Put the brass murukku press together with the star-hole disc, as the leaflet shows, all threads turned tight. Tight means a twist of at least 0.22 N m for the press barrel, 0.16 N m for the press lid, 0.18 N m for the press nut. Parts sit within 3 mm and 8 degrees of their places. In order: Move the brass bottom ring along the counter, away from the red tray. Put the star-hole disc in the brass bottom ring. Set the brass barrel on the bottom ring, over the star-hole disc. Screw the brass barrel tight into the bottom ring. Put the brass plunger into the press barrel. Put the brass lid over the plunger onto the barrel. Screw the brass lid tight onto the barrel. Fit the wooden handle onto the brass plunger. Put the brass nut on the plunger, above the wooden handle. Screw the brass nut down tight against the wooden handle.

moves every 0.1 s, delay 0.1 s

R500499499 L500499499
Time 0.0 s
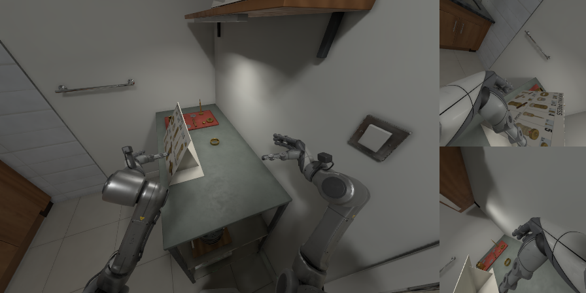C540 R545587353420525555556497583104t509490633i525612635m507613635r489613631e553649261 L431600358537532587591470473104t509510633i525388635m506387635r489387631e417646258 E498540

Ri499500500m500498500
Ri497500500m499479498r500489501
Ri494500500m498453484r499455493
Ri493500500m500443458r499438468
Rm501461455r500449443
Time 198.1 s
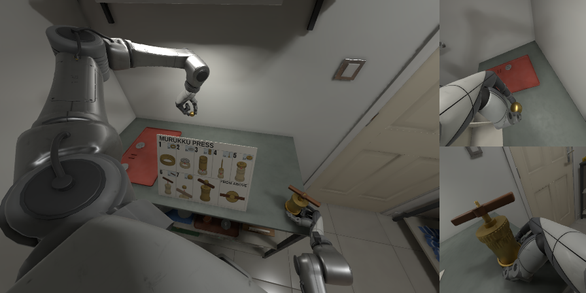C547 R580668312453553571584501555037t513515634i517588635m507548568r489546560e560646177 L462608410523596514596475513011t515469634i517432635m507452568r489455560e413529354 E532547

Rt500526495 L535487484490467492500
Rt500526495 L536487483489467492500
Rt500526496 L537488482489467492500
Rt500526496 L538489481488467492500
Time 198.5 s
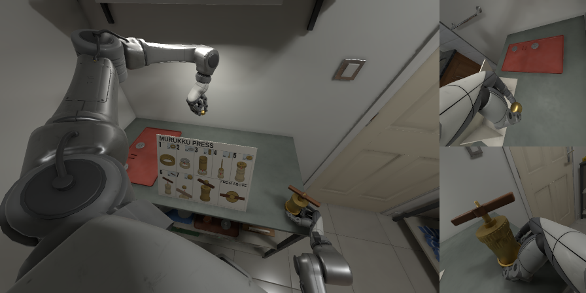C547 R580668312453553571584501555037t513515634i517588635m507548568r489546560e560646177 L479602403528595513571470563011t515469634i517432635m507452568r489455560e422533359 E532547

Rt500526496 L538490480487467493500
Rt500526496 L538491479487468493500
Rt500526495 L539492477486468494500e507508503
Rt501526495 L540492475485468495500
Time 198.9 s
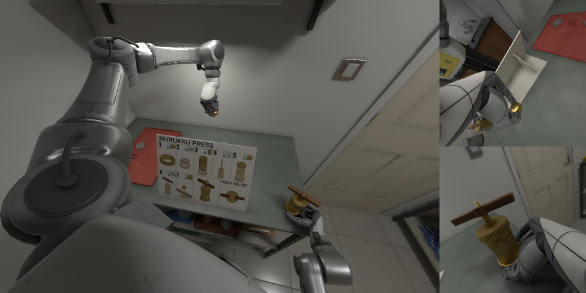C547 R580668312453553571584501555037t513515634i517588635m507548568r489546560e560646177 L493598396531594511537477590011t515469634i517432635m507452568r489455560e425536360 E532547

Rt501526496 L542493473485467496500
Rt500526496 L544495471485467497500
Rt501526496 L545496469485468498500
Rt501526496 L547497466485468499500
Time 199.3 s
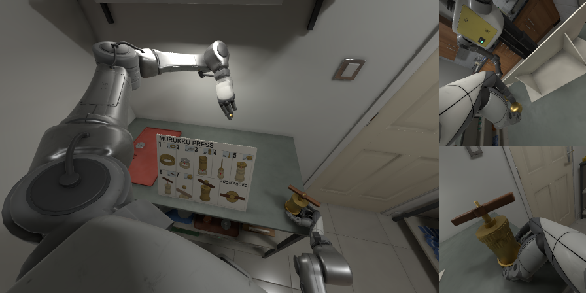C547 R580668312453553571584501555037t513515634i517588635m507548568r489546560e560646177 L510595385532595506491496599011t515469634i517432635m507452568r489455560e426539361 E532547

Rt501526496 L549499462485468501500
Rt501526496 L551502459486470503500
Rt501526495 L551504457488473504500
Rt501526495 L550506455490477505500e522497505
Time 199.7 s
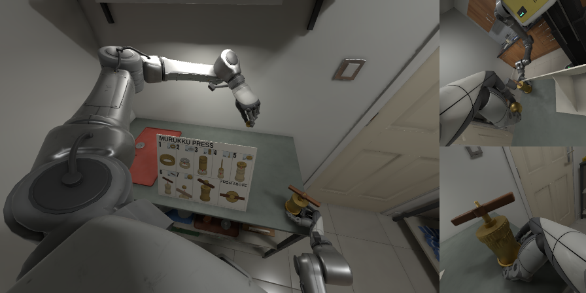C547 R580668312453553571584501555037t513515634i517588635m507548568r489546560e560646177 L533595368526597500444515582011t515469634i517432635m507452568r489455560e430541362 E532547

Rt501526496 L549509454493482505500e532495506
Rt501526496 L547513454495488506500t501490497i501508498r500499500e540495506
Rt501526496 L546516453497493506500e547495505
Rt501526495 L544519452499496507500
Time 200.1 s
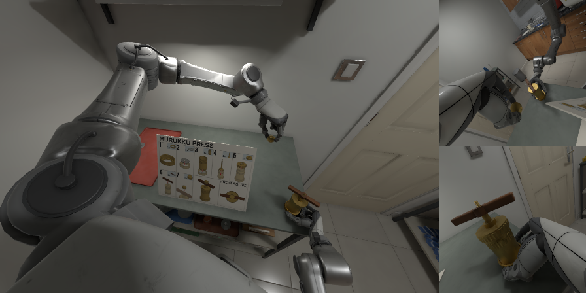C547 R580668312453553571584501554037t513515634i517588635m507548568r489546560e560646177 L552600349517598495426516565011t515469634i517432635m507452568r489454560e446538365 E532547

Rt501526495 L542522451501498507500
Rt501526496 L539526450501500506500
Rt501526496 L535528453502500506500
Rt501526496 L530530458502500505500
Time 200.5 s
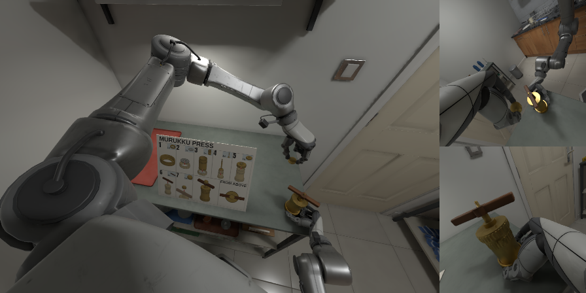C547 R580668312453553571584501554037t513515634i517588635m507548568r489546560e559646177 L567609332508600496424509564011t515468634i516431635m507452568r489454560e465536364 E532547

Rt501526495 L524530464502500504500
Rt501526495 L517530470502500503500
Rt501526496 L512526478502499502500
Rt501526496 L507521486
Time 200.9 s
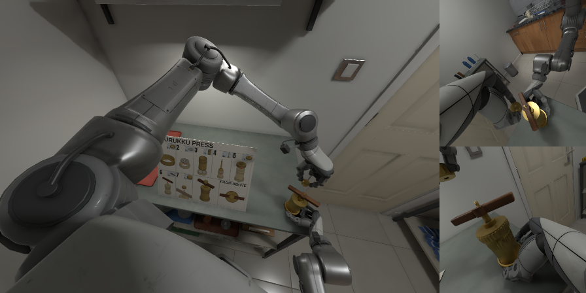C547 R579668312453553571584501554037t513515634i517588635m507548568r489546560e559646177 L577623316501600499423501564010t516468634i516431635m507452568r489454560e487538358 E532547

Rt501526496 L503515493
Rt501526495
Rt501526495 L499501499
Rt501526496i502472495
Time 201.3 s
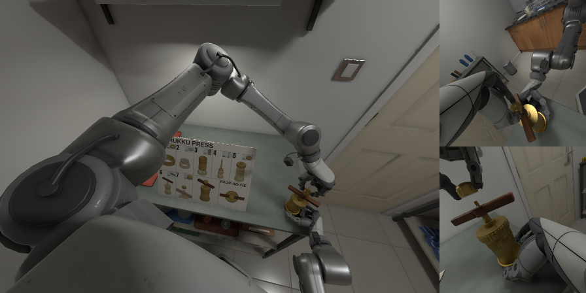C547 R579668312453553571584501554037t513514634i517588635m507548568r489546560e559646177 L579628313500600500423500564010t516468634i516431635m507452568r489454560e490540358 E532547

Rt501526496
Rt501526496
Rt501526495
Rt501526495 L498500500
Rt501526495 L497500500
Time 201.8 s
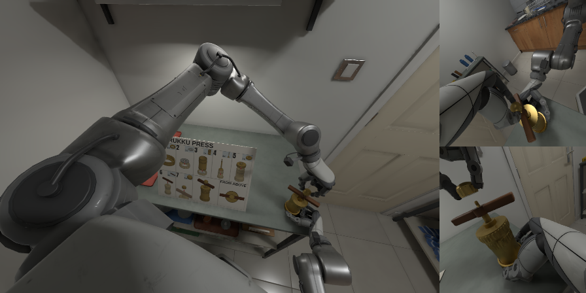C547 R579668312453553571584501554037t513514634i516588635m507548568r489546560e559646177 L579628313500600500423500564010t516468634i516431635m507452568r489454560e490540358 E532547

Rt501526496
Rt501526496 L499499500
Rt501526496
Rt501526495
Rt501526495 L500502499498500499500
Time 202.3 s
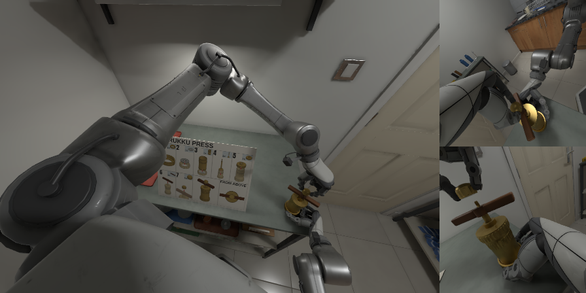C547 R579668312453552571584501554037t513514634i516588635m507548568r489546560e559646177 L578628313500600500423500564010t516468634i516431635m507452568r489454560e489540358 E532547

Rt501526495 L501506500497500497500
Rt501526496 L500507501
Rt500526496 L499505500
Rt500526496 L499504499
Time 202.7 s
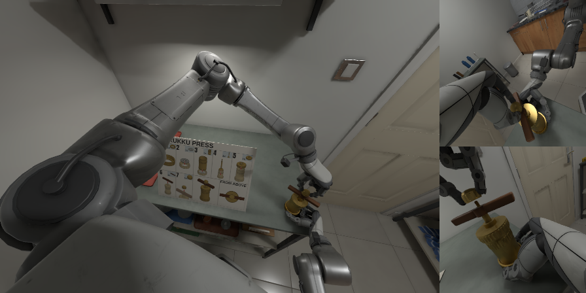C547 R580668312453553571584501554037t513514634i516588635m507548568r489546560e559646177 L579631313503600497423504564010t516468634i516431635m507452568r489454560e488544359 E532547

Rt500526495 L499504499
Rt500526495 L499503499t500492498i501510497
Rt500526495 L499502499
Rt500526496
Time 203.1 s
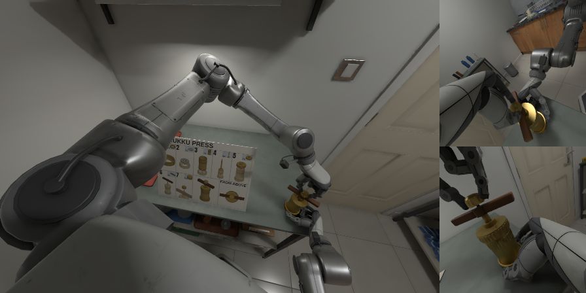C547 R579668312453552571584501554037t513514634i516588635m507548568r489546560e559646177 L579633313503600497423504564011t515468634i516431635m507452568r489454560e488546359 E532547

Rt500526496
Rt500526495
Rt500526495 L499501500
Rt500526495 L499501500500501500500
Rt500526495 L499500500500509500500
Rt500526496 L499500499500520500500
Rt500526496 L500501500500535500500
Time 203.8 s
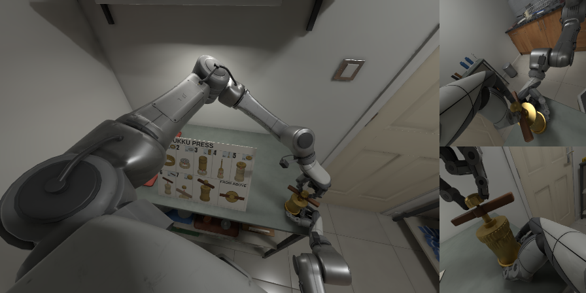C547 R580668312453552571584501554037t513515634i516588635m507548568r489546560e559646177 L579633313503600497429504570010t515468634i516432635m507452568r489454560e488551359 E532547

Rt500526495 L500500500500549500500
Rt500526495 L500500499500557500500
Rt500526495 L501500498500558501500
Rt500526495 L501500498500558501500
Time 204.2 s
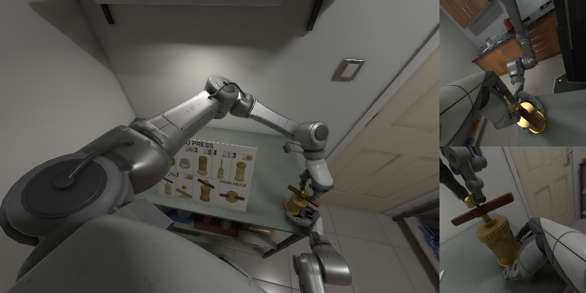C547 R580668312453553571584501554037t513514634i516588635m507548568r489546560e559646177 L579633313501600496482505598010t516468633i516432635m507452568r489454560e498559354 E532547

Rt499527495 L500499499501559501500t500492498
Rt499527495 L499499499501559501500t500492498
Rt499527495 L499499498502559500500t500492498
Rt499526495 L499499498502559500500t500492498
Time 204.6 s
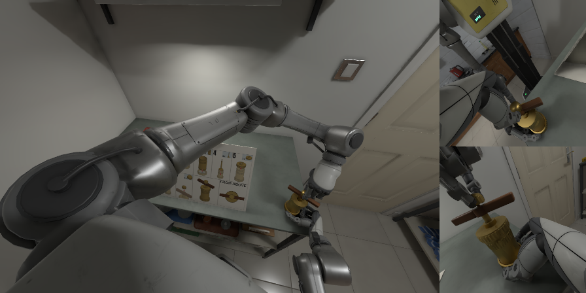C547 R579668312453552571584501554037t513514634i516587635m507548568r489546560e558646177 L579633313497600496570505571010t516468633i516432635m507452568r489454560e523558333 E532547

Rt499527495 L499499499502559501500t500492498
Rt499526495 L499499500502558501500t500492498
Rt499526495e500501501 L498499500502559500500t500492498e513478483
Rt499526495 L498499500501559500500t500492498
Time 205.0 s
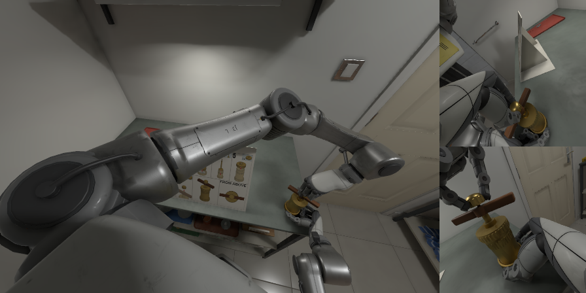C547 R579668312453552571584501554037t513514634i516587635m507548568r489546560e558646177 L579633313495600499600505505010t516468633i516432635m507452568r489454560e531553324 E532547

Rt499527495 L499499500501559500500t500492498e503466493
Rt499526495 L499499500501559499500t500492498
Rt499527495 L498499500501559499500t500492498e494467504
Rt499526495 L498499501501558500500t500492498
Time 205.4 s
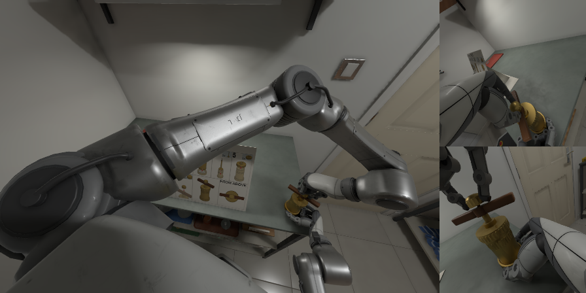C547 R579668312453552571584501554037t513514634i516588635m507548568r489546560e558646178 L579633313497600503569504428010t516468633i516432635m507452568r489454560e533539322 E532547

Rt499526495 L499499501500558500500t500492498
Rt499526495 L499499500500558500500t500492498
Rt499526495 L498499500500558500500t500492498
Rt499526495 L498499500500557500500t500492498
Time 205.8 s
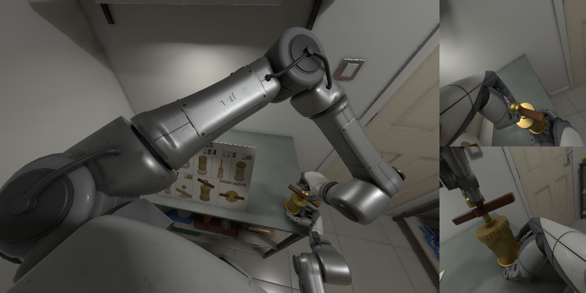C547 R579668312453552571584501554037t513514634i516587635m507548568r489546560e558646178 L579633314500600505490505401010t516468633i516432635m507452568r489454560e527526326 E532547

Rt499526495 L499499501499557499500t500492498
Rt499526495 L499499501499557499500t500492498e469482524
Rt499526495 L499499501499557499500t500492498
Rt499526495 L499499501499549500500t500492498
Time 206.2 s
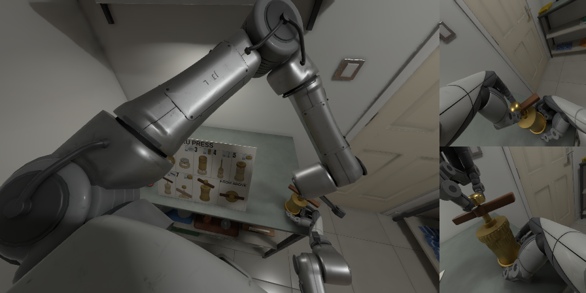C547 R579668312453552571584501554037t513514634i516587635m507548568r489546560e559646177 L579633313504600503419504442010t516468633i516432635m507452568r489454560e516517335 E532547

Rt499526495 L499499501499539500500t500492498
Rt498526495 L499499501499522499500t500492498
Rt498526495 L499499501499508499500t500492498
Rt498527495 Lt500492498
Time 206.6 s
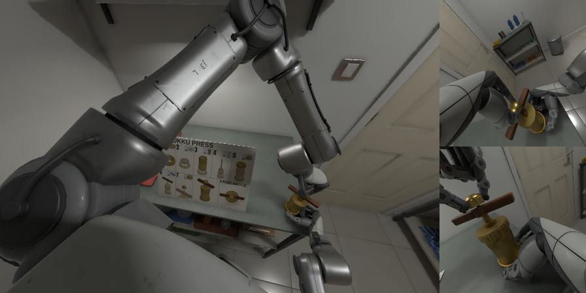C547 R579668312453552571584501554037t513514634i516587635m507548568r489546560e559646177 L579633313504600500400504496010t516468633i516432635m507452568r489454560e509513339 E532547

Rt498527495 L500499500t499492498
Rt498526495 Lt499492498
Rt498526495 Lt499492498
Rt498526495 Lt499492498
Rt498526495 L500500500t499492498
Rt498526495 Lt499492498
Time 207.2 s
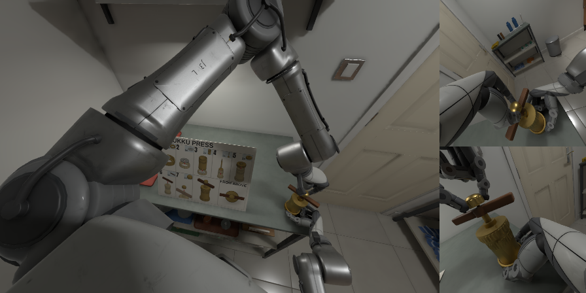C547 R579668312453552571584501554037t513514634i516587635m507548568r489546560e559646177 L579633313505600499400505497010t516468634i516432635m507452568r489454560e509513339 E532547

Rt498526495 Lt499492498
Rt498526495 Lt499492498
Rt498526495 Lt499492498
Rt498526495 Lt500495499i501505499
Rt498526495 L499499500500499500500t500499500i500501500
Rt498526495i504471494 L499499500500498500500t500501500i500499500
Rt498526495 L499499499500497501500
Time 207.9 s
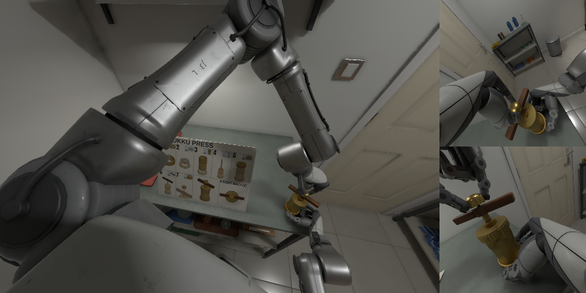C547 R579668312453552571584501554037t513514634i516587635m507548568r489546560e559646177 L579633314505600499400504495011t515469634i516431635m507452568r489454560e509513339 E532547

Rt498526495 L499499499500493502500t500501500i500499500e509494489
Rt498526495 L500498499500484502500t500501500i500499500
Rt498526495 L500498498500471502500t499504500i500496500
Rt498526495 L500498498500456502500e520505484
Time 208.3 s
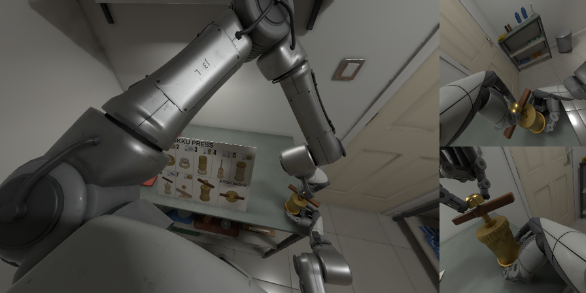C547 R579668312453553571584501554037t513514634i518587635m507548568r489546560e559646177 L579632313502600500402502478014t515471634i516430635m507452568r489454560e512511336 E532547

Rt498526495 L499499499500446502500
Rt498526495 L499499499500443501500i500498500m500501505r500502505
Rt498526495 L499499499500442501500i500498500m500502508r500503507e527518478
Rt498526495 L499499499501442501500m500502508r500503507
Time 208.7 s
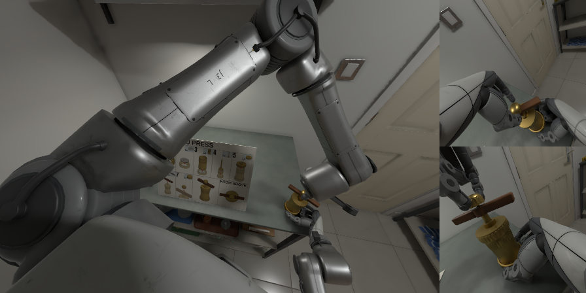C547 R579668312453553571584501554037t513514634i518587635m507548568r489546560e559646178 L579632313501600499445500416018t515474634i516426635m507453571r489455563e520515330 E532547

Rt498526495i502472494 L499500499501442501500m500500503r500501506
Rt498526495 L499500499500442500500m500500502
Rt498526495 L499500500500442500500m500500502
Rt498526495 L499500500500443501500
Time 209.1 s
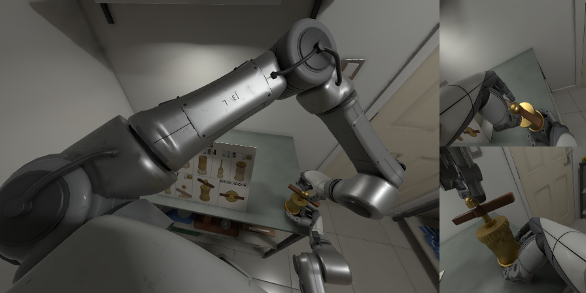C547 R579668312453553571584501554037t513514634i517587635m507548568r489546560e558646178 L579632314501600500537500407018t515474634i516424635m507454577r489457571e531528322 E532547

Rt498526495 L499500499500443501500m500500502r500500501
Rt498526495 L499500499500443500500m500499502
Rt498526495 L499500500500443500500
Rt498527495 L498500501500443500500
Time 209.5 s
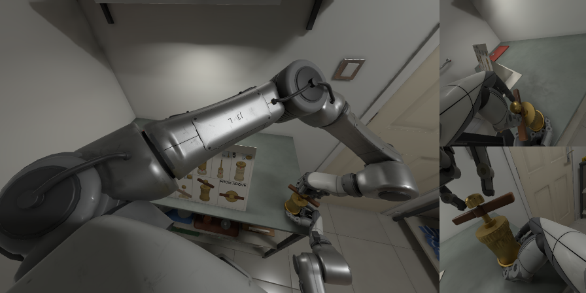C547 R579668312453553571584501554037t513514634i517587635m507548568r489546560e558646178 L579632313500600500590500456019t515474634i516424635m507454579r489457571e533538322 E532547

Rt499526495 L498500501500443499500
Rt499527495 L498500501500443499500e486521520
Rt499527495 L498500501500443499500
Rt499526495 L498500501500442500500
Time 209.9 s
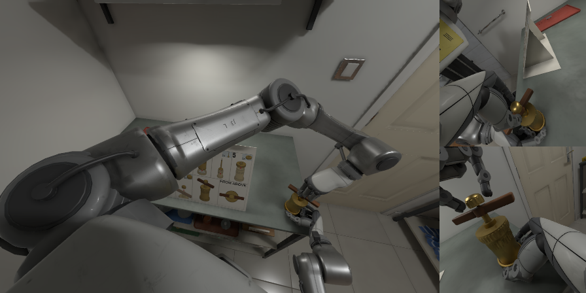C547 R579668312453553571584501554037t513514634i517587635m507548568r489546560e558646177 L579632313500600501593500537019t515474634i516424635m507453580r489457572e529550328 E532547

Rt499526495 L498500501499442499500
Rt499526496 L498500501499443499500
Rt499527496 L498499500500442499500
Rt499527495 L498499500500442499500
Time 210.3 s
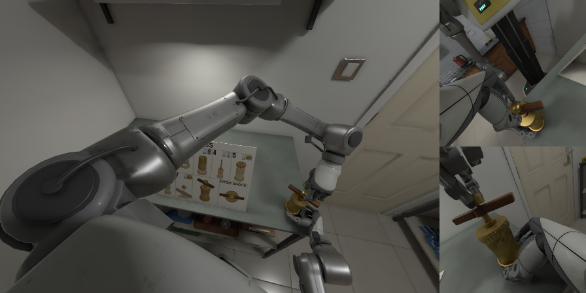C547 R579668312453553571584501554037t513514634i517587635m507548568r489546560e559646177 L579632313498600501523499597019t515474634i516424635m507453580r489457572e511553346 E532547

Rt499527495 L498499500500442498500
Rt499526495 L498499499500442498500e455483526
Rt499526495 L498499499500447498500
Rt499526495 L499498499500456498500
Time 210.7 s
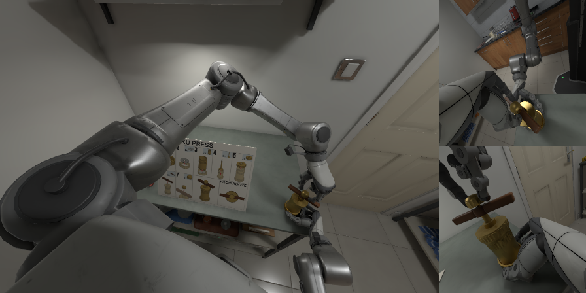C547 R580668312453553571584501554037t513514634i517587635m507548568r489546560e559646177 L579633313498600501452498588019t515474634i516424635m507453580r489457572e497550355 E532547

Rt499526495 L499499499500469498500
Rt499526496 L499498499500485498500
Rt499526496
Rt499526495
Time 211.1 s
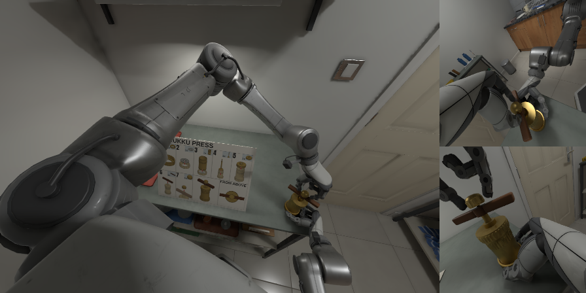C547 R579668312453553571584501554037t513514634i517587635m507548568r489546560e559646177 L579632313499600500423499564019t515474634i516424635m507453580r489457572e492539357 E532547

Rt499526495
Rt499527495
Rt499526495
Rt499526495 L499500498
Rt499526496
Rt499526496
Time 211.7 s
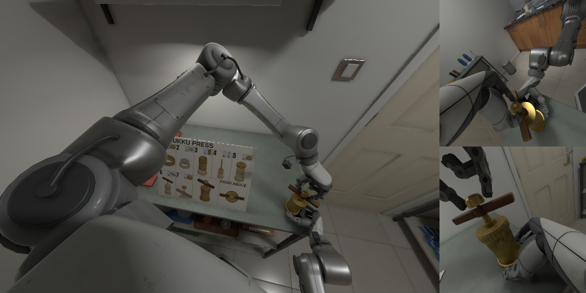C547 R579668312453553571584501554037t513514634i517587635m507548568r489546560e559646177 L579633313500600500423500564019t515474634i516424635m507453580r489457572e492539357 E532547

Rt499526495
Rt499526495
Rt500527495 Li500501500
Rt500526496 Lt501496500i500504500
Rt500526496 L499498499500501500500i500505500
Rt500526496 Li500505500
Rt500526495 L499499500500502500500t501497500i500505500
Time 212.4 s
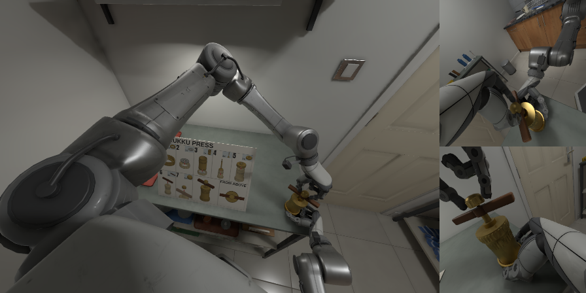C547 R579668312453553571584501554037t513514634i517587635m507548568r489546560e559646177 L579632313500600500424500565014t515471634i517428635m507453580r489457572e492539357 E532547

Rt500527495 L499499500500504500500t500502500i500505500
Rt500526496 L499499500500507500500t500501500i500501500
Rt500526496 L499499499500516500500t501494499i501506498m500500499r500500499
Rt500526496 L499499500500528500500t501487497i502512496m500500497r500500497
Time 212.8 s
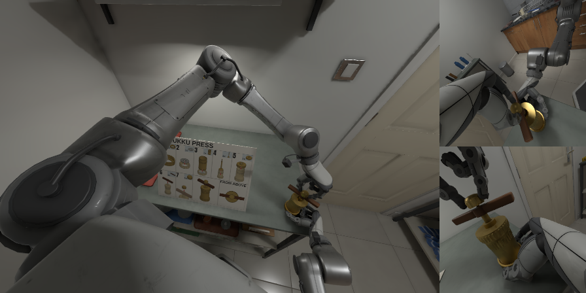C547 R579668312453553571584501554037t513514634i517587635m507548568r489546560e559646177 L579632313500600500428500569013t515472634i517431636m507453580r489457572e492541357 E532547

Rt500526495 L499500500500541500500t501483496i502516495m500500496
Rt500527495 L499500500500551500500t501485496i502516495r500500497
Rt500527496 L500499499500556500500t501485496i503517495m500500497r500500497
Rt500527496 L500499499500557500500t501485496m500500497r500500497
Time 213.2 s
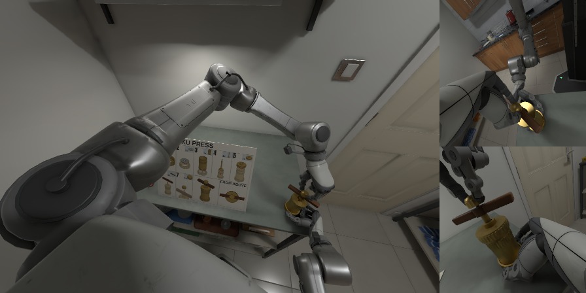C547 R580668312453553571584501554037t513514634i517587635m507548568r489546560e559646177 L579632313500600500475500597009t516468634i516432635m507453576r489457568e498552354 E532547

Rt500527496 L500499499500557501500t501485496m500500497r500500497
Rt500527495 L500499499501557501500t501485495m500500497r500499497
Rt500527495 L500499499501557501500t501485495m500500497r500499497
Rt500527495 L499499499502558501500t501485496m500500497r500499497
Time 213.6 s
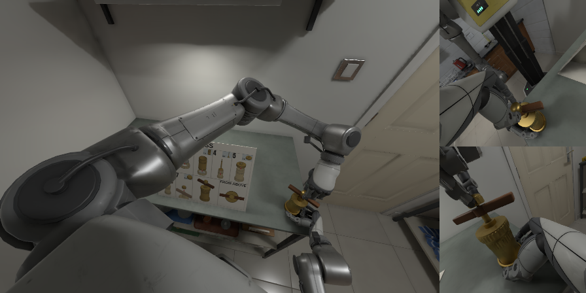C547 R579668312453553571584501554037t513514634i517587635m507548568r489546560e558646177 L579632313501600499555500584009t515468634i518433636m507453572r489456564e517555341 E532547

Rt500527495 L499499499502558500500t501485496m500499497r500499498
Rt500527495 L499499500501558500500t501485496
Rt500527495e499501501 L499499500501557500500t501485496m500499498r500498499e519476475
Rt500526495 L499499500502557500500t501485496
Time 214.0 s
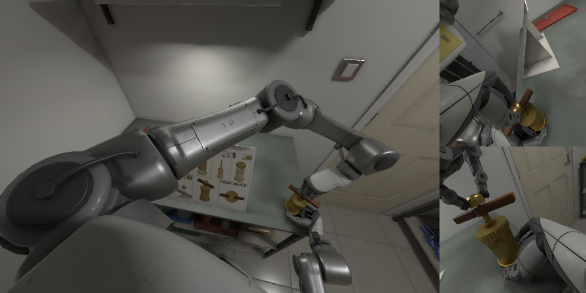C547 R579668312453552571584501554037t513514634i517587635m507548568r489546560e558646177 L579632313501600499599500515010t515468634i518433636m507452569r489455561e529550328 E532547

Rt500527495 L499499500502558500500t501485496
Rt500526495 L500499499501558500500t501485496
Rt500526495 L499499500501557500500t501485496
Rt500526495 L499499500501557499500t501485496
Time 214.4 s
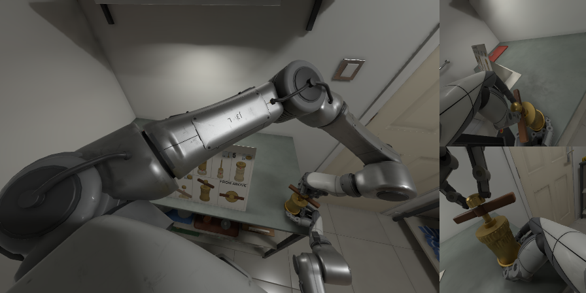C547 R579668312453552571584501554037t513514634i517587635m507548568r489546560e558646178 L579632313500600499578500437010t516468634i518433636m507452567r489453560e532537322 E532547

Rt501526495 L499499500500557499500t501485496
Rt501526495 L499499499500558500500t501485496
Rt501526496 L499499499500557500500t502485496e485471508
Rt501526496 L499499499500556499500
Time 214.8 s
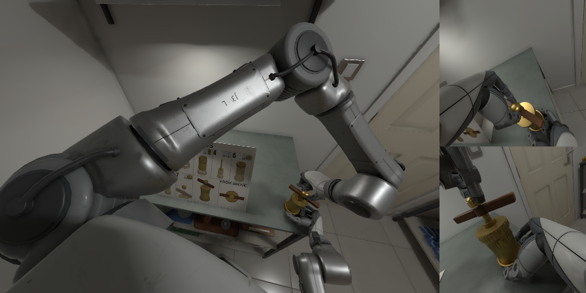C547 R579668312453553571584501554037t513514634i517587635m507548568r489546560e559646178 L579632313500600500505500400010t515468634i518433636m507452567r489453560e529524324 E532547

Rt501526496 L498499499500556499500
Rt501526495 L498499499500557500500
Rt501527495 L498499500500557500500e473487522
Rt501527495 L498499500499555499500e476487517
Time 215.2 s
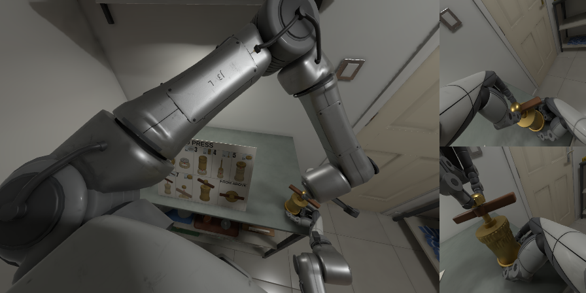C547 R579668312453553571584501554037t513514634i517587635m507548568r489546560e559646178 L579632313499600500429500430010t515468634i518433636m507452567r489453560e520515330 E532547

Rt501527496 L498499500499548499500
Rt501527496 L498499500499537500500
Rt501527495 L499499501499522500500
Rt501527495
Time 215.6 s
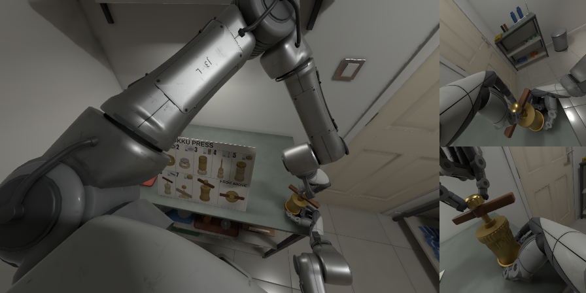C547 R580668312453553571584501554037t513514634i517587635m507548568r489546560e559646177 L579632313499600500400499493010t515468634i518433636m507452567r489453560e513509334 E532547

Rt501527495
Rt501527495
Rt501527495
Rt501527495
